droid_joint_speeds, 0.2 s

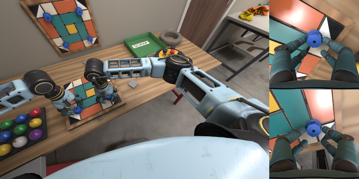R joints 75 6 -85 91 -106 93 -4, 398 64 50, 0 0 -100, -3 -100 0, 35, tips 18 -26 131, 19 26 131, -19 26 131, -19 -25 131. L joints 79 68 -90 124 81 -83 6, 389 244 49, 0 0 -100, -64 77 -1, 36, tips 19 26 131, 19 -26 131, -19 -26 131, -19 25 131. Torso joints 694. Base. Head -14 57. Camera 121 -15 531, 52 -13 -84, -25 -97 0

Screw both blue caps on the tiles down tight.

[0.12, 0.13, -0.13, 0.07, 0.12, -0.14, -2.23, 0.69, 0.000, 0.000, 0.000, 0.000, 0.000, 0.000, 0.000, 0.000, 0.000, 0.000, 0.000, 0.000, -0.07, 0.12, 0.04, 0.12, -0.02, 0.00, 2.25, 0.68, 0.000, 0.000, 0.000, 0.000, 0.000, 0.000, 0.000, 0.000, 0.000, 0.000, 0.000, 0.000, 0.005, 0.000, 0.000, 0.00, 0.00, 0.00]
